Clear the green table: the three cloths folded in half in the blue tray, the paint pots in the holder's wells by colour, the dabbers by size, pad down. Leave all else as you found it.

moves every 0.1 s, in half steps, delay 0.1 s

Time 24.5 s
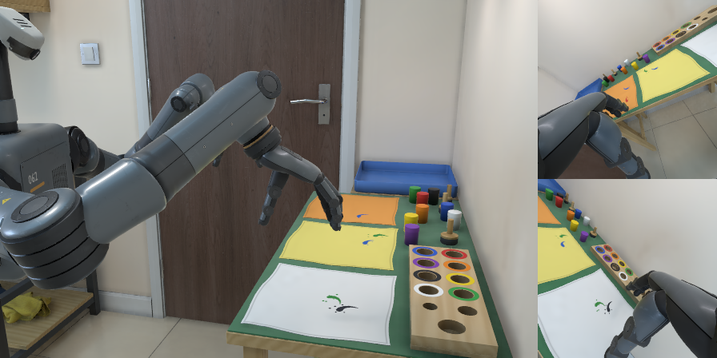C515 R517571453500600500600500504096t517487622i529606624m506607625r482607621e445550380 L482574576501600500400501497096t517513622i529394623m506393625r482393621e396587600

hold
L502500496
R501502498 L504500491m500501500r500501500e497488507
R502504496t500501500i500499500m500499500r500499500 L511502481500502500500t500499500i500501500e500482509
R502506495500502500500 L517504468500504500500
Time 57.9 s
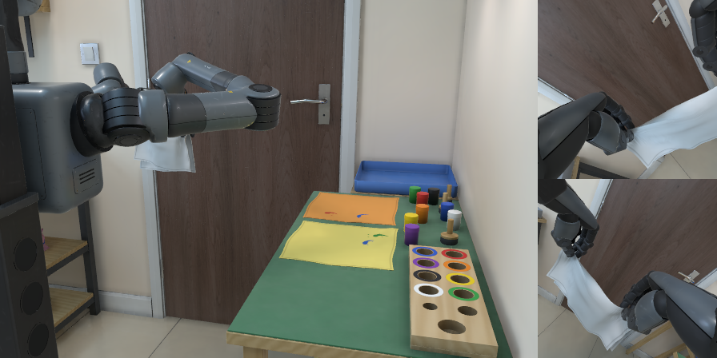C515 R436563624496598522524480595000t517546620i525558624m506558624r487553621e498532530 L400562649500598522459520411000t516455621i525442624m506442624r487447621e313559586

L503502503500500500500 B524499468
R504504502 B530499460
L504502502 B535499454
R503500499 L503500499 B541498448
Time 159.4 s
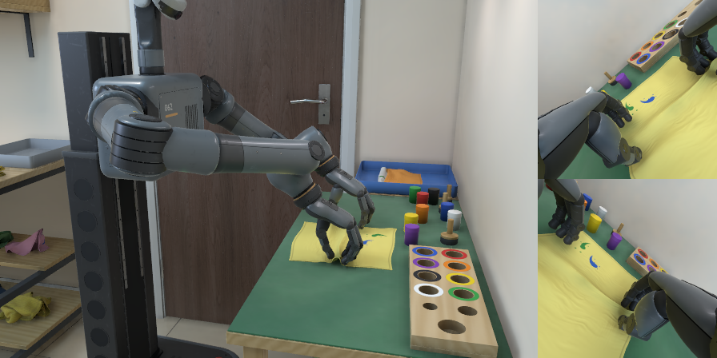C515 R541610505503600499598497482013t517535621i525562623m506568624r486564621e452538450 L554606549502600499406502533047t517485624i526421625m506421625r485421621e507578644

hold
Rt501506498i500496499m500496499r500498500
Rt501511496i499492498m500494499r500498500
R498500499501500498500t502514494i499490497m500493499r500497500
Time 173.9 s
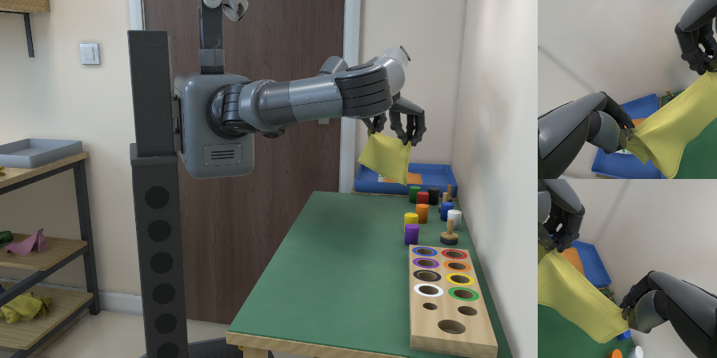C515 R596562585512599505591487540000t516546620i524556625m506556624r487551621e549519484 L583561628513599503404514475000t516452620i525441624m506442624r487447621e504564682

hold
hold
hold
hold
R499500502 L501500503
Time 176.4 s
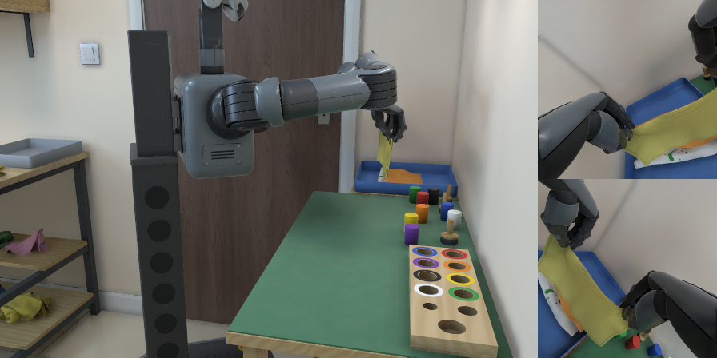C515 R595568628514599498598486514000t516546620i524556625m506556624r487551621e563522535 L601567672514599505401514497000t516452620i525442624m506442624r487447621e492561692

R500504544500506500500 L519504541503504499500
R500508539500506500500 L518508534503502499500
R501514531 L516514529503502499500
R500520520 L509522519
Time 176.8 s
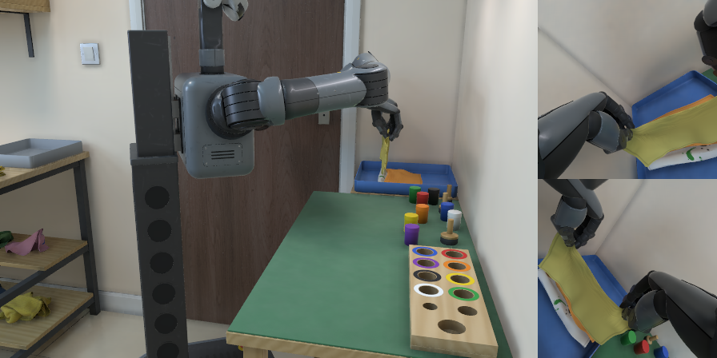C515 R595569638514599496599486509000t516546620i524556625m506556624r487551621e561522547 L605568681514599506401514500000t516452620i525442624m506442624r487447621e493559692

R500524509 L504526511502500501500
R498526504500502500500 L501524503
R500522500 L500522500
R501518498 L500518500
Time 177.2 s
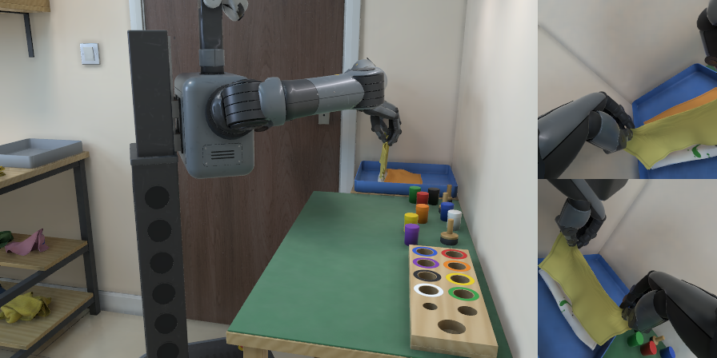C515 R595574641514599496599486508000t516546620i524556625m506556624r487551621e560524550 L607573683514599507401514501000t516452620i525442624m506442624r487447621e493560692

R500514500 L500514500
R498510499 L500510500
L500506500
R500502500
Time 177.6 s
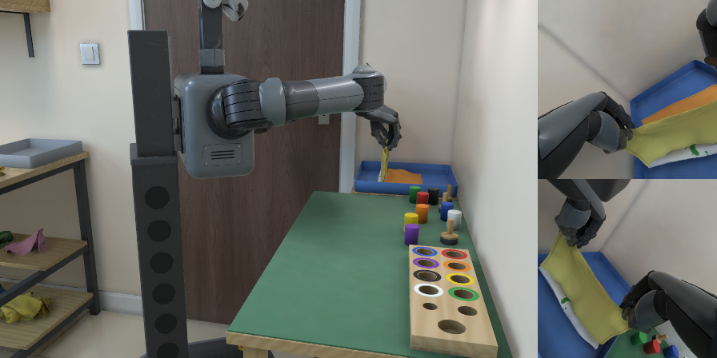C515 R595577641514599496599486508000t516546620i524556625m506556624r487551621e560525551 L607576684514599507401514500000t516452620i525442624m506442624r487447621e492562692

hold
hold
hold
hold
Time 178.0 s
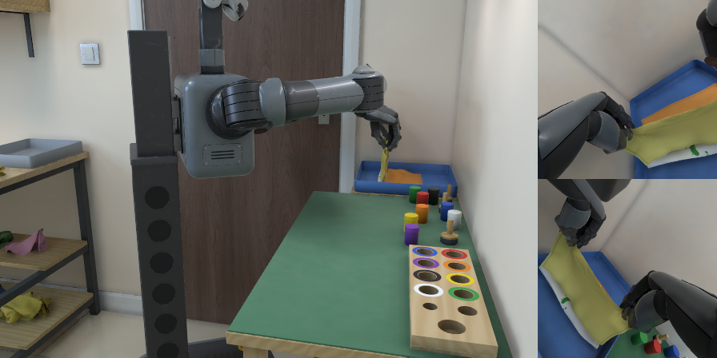C515 R595578641514599496599486508000t516546620i524556625m506556624r487551621e560526551 L607577684514599507401514500000t516452620i525442624m506442624r487447621e492562691

hold
hold
R501500498 L501500498
R505502498 L505502498
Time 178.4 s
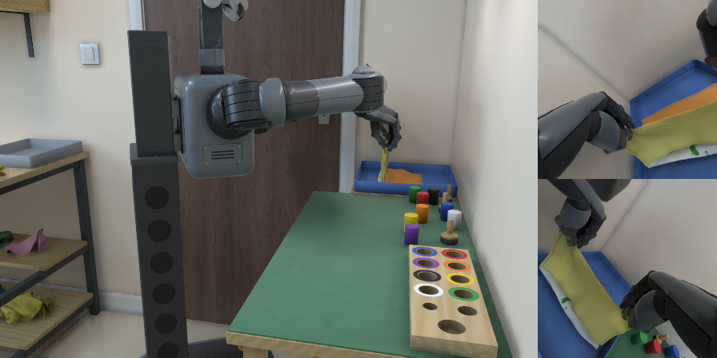C515 R595578641514599496599486508000t516546620i524556625m506556624r487551621e560526551 L607577684514599507401514500000t516452620i525442624m506442624r487447621e492562691

R511506496 L510506498
R513508495 L515508496500502500500
R518510493 L520510496
R523514493 L522512495
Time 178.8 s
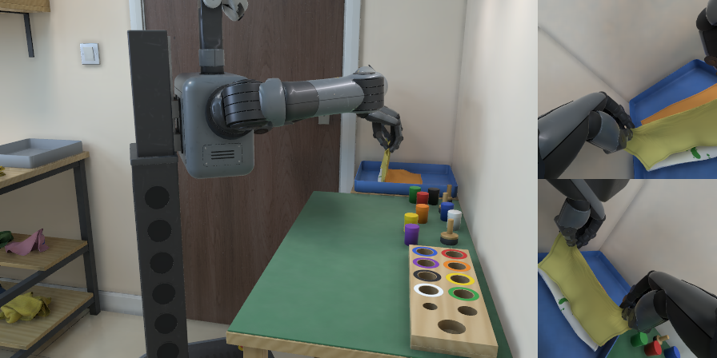C515 R597579640514599496599486508000t516546620i524556625m506556624r487551621e560526550 L609578683514599507401514501000t516452620i525442624m506442624r487447621e494562690

R527518493499500502500 L526516492500502500500
R532520492 L530520492
R530522492 L531524494501502503500
R528526491e501520498 L529528493e516498488
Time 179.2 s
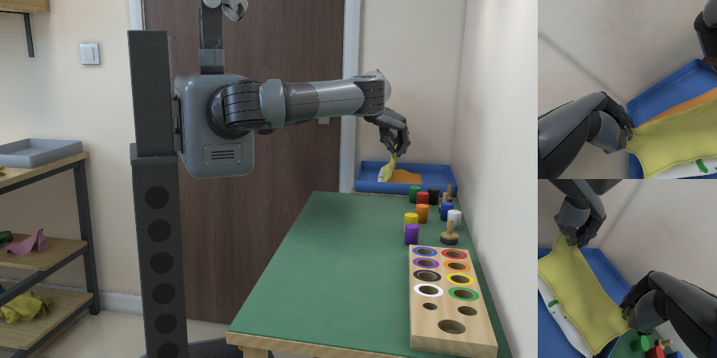C515 R603582639513599495599487508000t516546620i524556625m506556624r487551621e561528550 L615581681513599506401513502000t516452620i525442624m506442624r487447621e498562687

R528528491500502500500e500522500 L527526493e520498485
R527528493 L527528493
R527528494 L527528493
R527530493498500499500 L527530493
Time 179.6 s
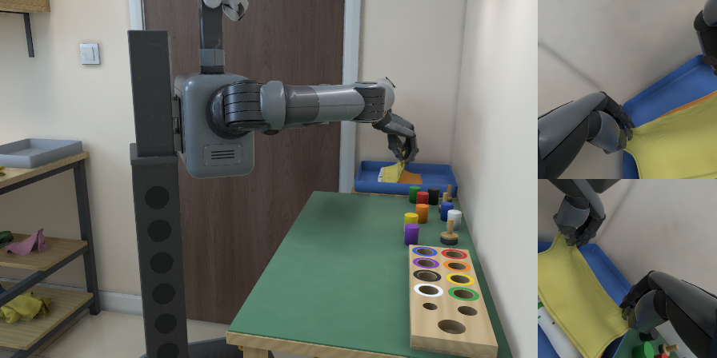C515 R609588637513599495599488507000t516546620i524556625m506556624r487551621e561532549 L621587680512599507401512503000t516452620i525442624m506442624r487447621e503562684

R527528493 L527528494500502500500
R527528493499500502500 L527528494
R526528492 L525526494
R525526494 L526524492
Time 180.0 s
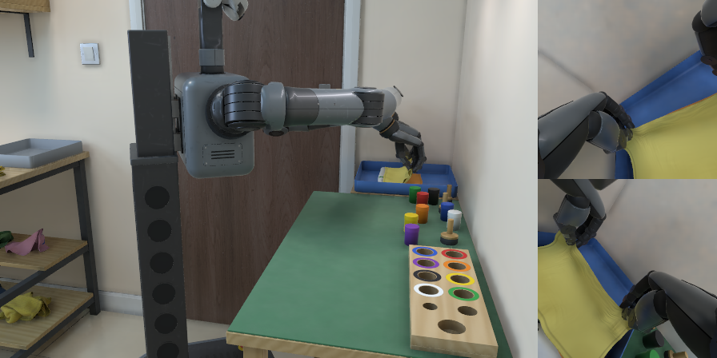C515 R615595635512599494599488507000t516546620i524556625m506556624r487551621e560535550 L627594679512599506401512504000t516452620i525442624m506442624r487447621e508562679

R523522493 L525524494
R523520493500502500500 L522522495502502501500
R520518494 L520516496
R518516495 L517514497
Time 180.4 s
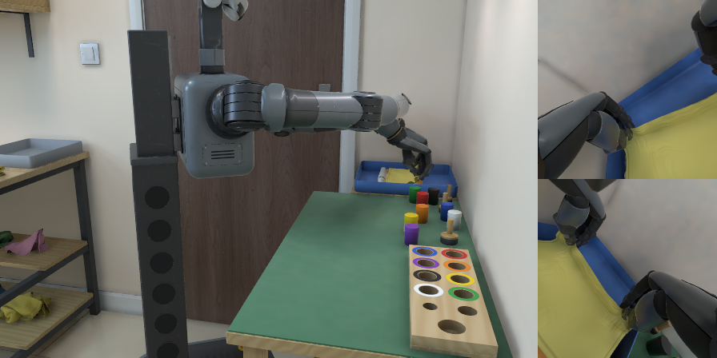C515 R620600634512599494599489507000t516546620i524556625m506556624r487551621e560537551 L632599677512599507401511505000t516452620i525442624m506442624r487447621e513561673

R515514496 L515512496500502500500
R512512497499500502500 L512512497
R511508496 L511510496
R508506497 L509508500500500500500
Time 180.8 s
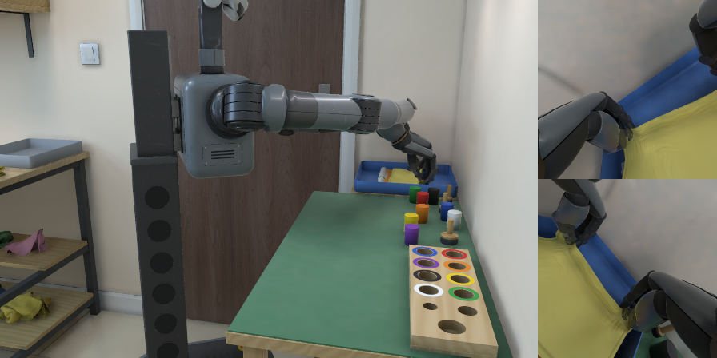C515 R623603633512599494599489507000t516546620i524556625m506556624r487551621e559539553 L635602676511599507401511506000t516452620i525442624m506442624r487447621e517560669

R505504498 L505504498
R503502499 L503502499
L502500501
R500500500
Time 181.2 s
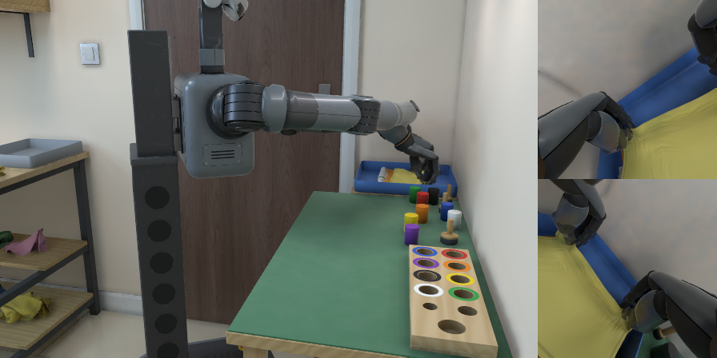C515 R625604633511599494599490507000t516546620i524556625m506556624r487551621e559540554 L637603676511599506401511506000t516452620i525442624m506442624r487447621e519559667

hold
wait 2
Rt506527485i498479490m500491496r500501500 L500500500t505475486i498521491m500510496r500499500
R503500499499500497500t503513494i499488495m500495498r500504500 L503500499t503490495i499512496m500505498r500497500
R505498498t501490502i500503499m500505500r499508500 L504498500t501511502i500498499m500496500r499491500
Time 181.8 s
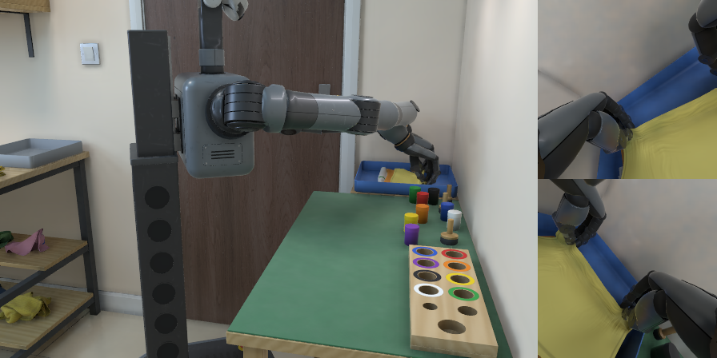C515 R625604633511599494599489507000t516546620i524556625m506556624r487551621e559540554 L637603676511599507401511506000t516453620i525442624m506442624r487446621e519559667

Rt501489503i500502500m500502501 L504498500499500497500t501514504i500498501m500498501r499494500
R503498499501500498500t501481504i501508500m500508501r499509500 Lt501521504i501492500m500492501r499491500
R503498499t500489503i500505501m500503501r500505500 L503498497t500511503i500495501m500497501r500497500
R503498499501500498500t500490500i501508500m500507500r499508500 L503498497501500498500t500509500i501493500m500493500r499493500
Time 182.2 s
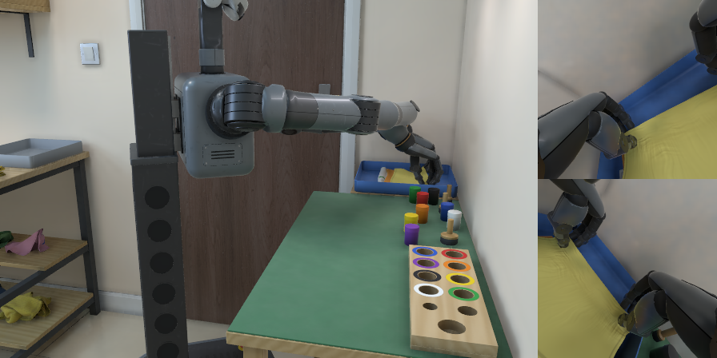C515 R626604633513599494599488507013t517532624i525562625m506562625r486561621e559540554 L638603676512599506401512506016t517469624i525437625m506437625r486437621e519558666

R504498500t500499500i500501500m500501500r500502500 L503498497t500501500i500499500m500499500r500498500
R504498500499500497500t500495500i501505500m500506500r499506500 L503500499501500498500t500505500i501494500m500494500r499494500
Rt500493500i501508500m500508500r499508500 L503498499499500497500t500507500i501493500m500493500r499493500
R503500499501500498500 L503500499499500497500
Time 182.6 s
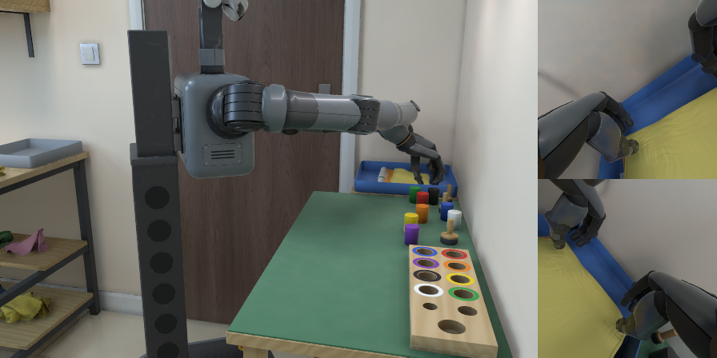C515 R627604632514599494599486507024t517526624i525567625m506567625r486567621e559539554 L639603675514599506401513506026t517475624i525432625m506432625r486432621e520558666

R503498499501500498500 L503498499
R501494498 L501494498
R498490499 L500488500
R497482501 L497482501
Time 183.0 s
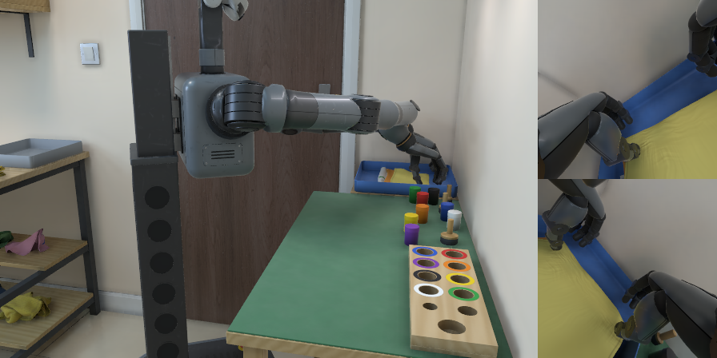C515 R628603632515599494599486507036t517521624i526573625m506573625r485573621e559539553 L640602675514599506401514506036t517480624i526427625m506427625r485427621e520558666

R497474501 L497476501
R497470501 L496472500
R496468500 L497466501
R496470500 L497468501
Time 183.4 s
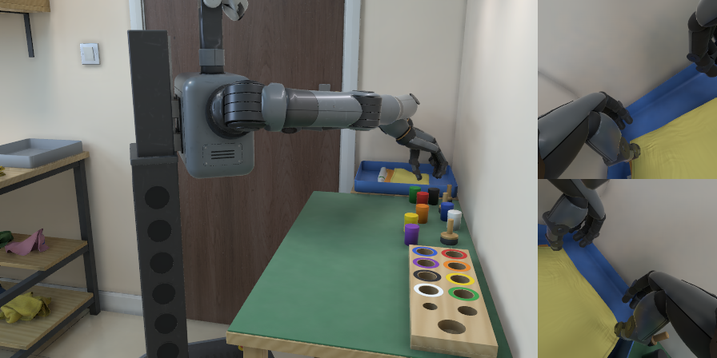C515 R627598633515599494599486507036t517521624i526573625m506573625r485573621e559537553 L639597675515599506401514506037t517480624i526427625m506427625r485427621e519558668

R497474501 L498474499
R498482499 L497482501
R498488499 L497488501
hold
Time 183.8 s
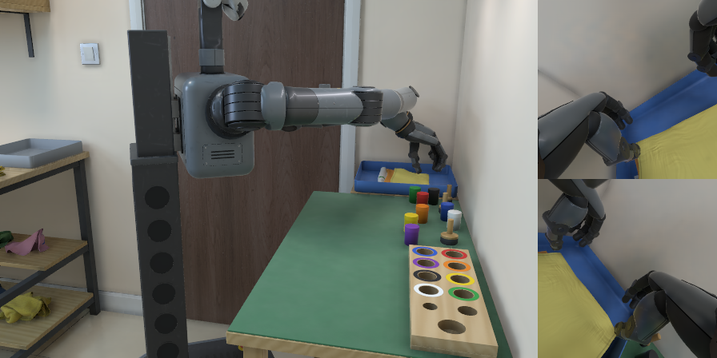C515 R626593633515599494599486507036t517521624i526573625m506573625r485573621e560534552 L638592676515599506401514506037t517480624i526427625m506427625r485427621e519556669

hold
L500500500
hold
R500500500
Rt500496500i500505501m500502500r500499500
Rt500486501i501515502m500511501r501487494
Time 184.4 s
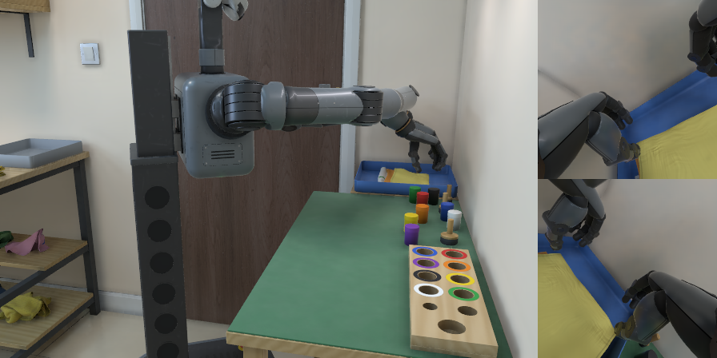C515 R626592633515599494599486507036t517521624i526573625m506573625r485573621e560534552 L638591675514599506401514506037t517480624i526427625m506427625r485427621e519556669

Rt500475500i502522501m500522501r502471476
Rt500472498i503526497m500528500r502469456
Rt500479497i502518497m500523499r501483459
Rr500495475
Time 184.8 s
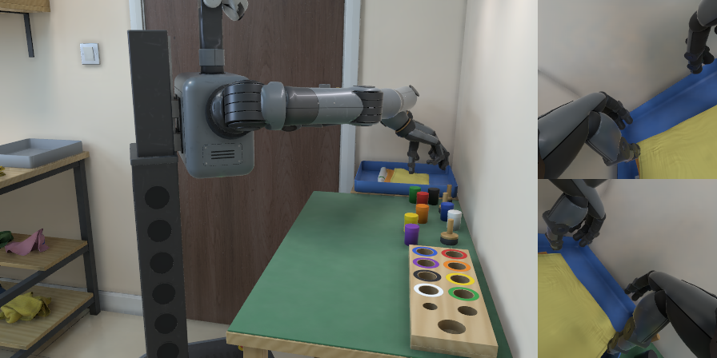C515 R626592633515599494599486507089t517494624i528600625m506599626r487540586e560534552 L638591675515599506401514506037t517480624i526427625m506427625r485427621e519556669

Rt500496499m500505499r500501489
Rr500500494
Rt500501500
R499496497r500500498 L498496499
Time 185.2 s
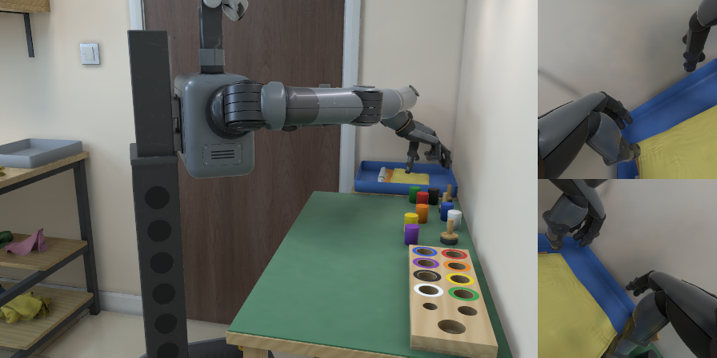C515 R626592633515599494599486507096t517487622i529606623m506607625r487540568e560534552 L638591675515599506401514506037t517480624i526427625m506427625r485427621e519556669

R496490494500502500500t500502501i500499501m500498500 L498492499
R491482490502504501500 L496484500
R489476484501504503500t500503501i500498501m500498500 L493478497498498499500
R488468477502506505500t500505501 L489472495
